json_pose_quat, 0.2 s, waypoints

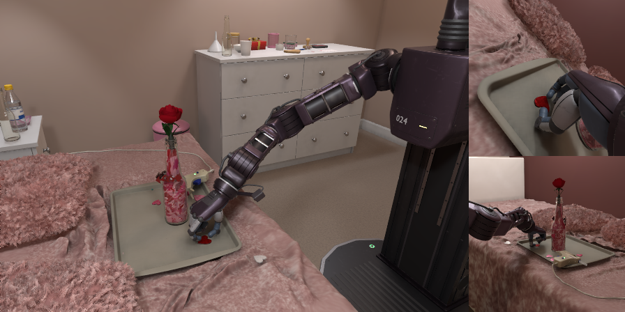R 653 -81 3, 18 4 -98, 96 22 18, 11, tips 14 23 90, 14 56 91, 6 37 62, -8 34 56, -18 33 50. Camera 861 524 514, -39 -82 -42, -91 42 1
{"arm": {"position": [0.653, -0.081, 0.003], "rotation": [0.057, 0.622, 0.778, 0.071], "gripper": 0.011, "thumb": [0.014, 0.023, 0.090], "index": [0.014, 0.056, 0.091], "middle": [0.006, 0.037, 0.062], "ring": [-0.008, 0.034, 0.056], "little": [-0.018, 0.033, 0.050]}}

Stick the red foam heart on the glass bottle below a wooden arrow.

{"arm": {"position": [0.652, -0.079, 0.004], "rotation": [0.047, 0.566, 0.821, 0.062], "thumb": [0.015, 0.022, 0.090]}}
